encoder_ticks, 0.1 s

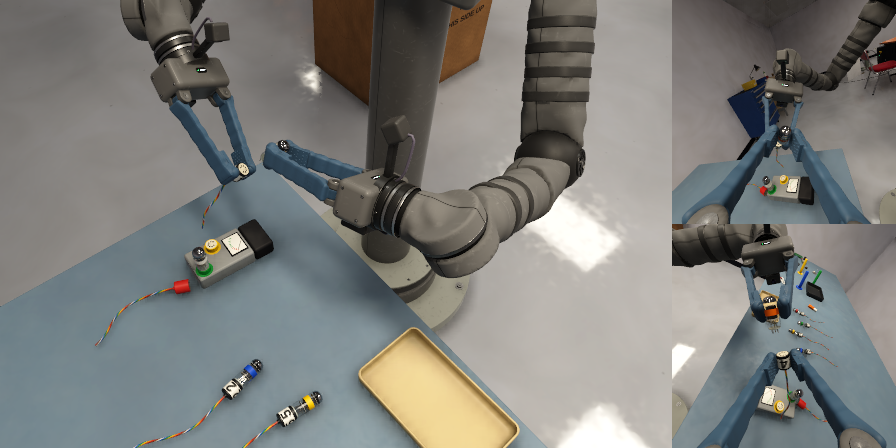R joints 37 23 -37 111 -141 78 108, 554 42 191, 34 79 -52, 87 -4 50, 18. L joints 28 22 -5 93 -107 106 55, 527 107 234, -1 -99 -12, -86 7 -51, 17. Camera 915 471 786, -49 -35 -80, -58 81 0
2474,2308,1628,3310,446,2931,3281,18,2361,2303,1989,3111,830,3257,2669,17

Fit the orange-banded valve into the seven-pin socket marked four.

2454,2304,1635,3326,433,2916,3297,0,2345,2279,2002,3113,831,3238,2707,0
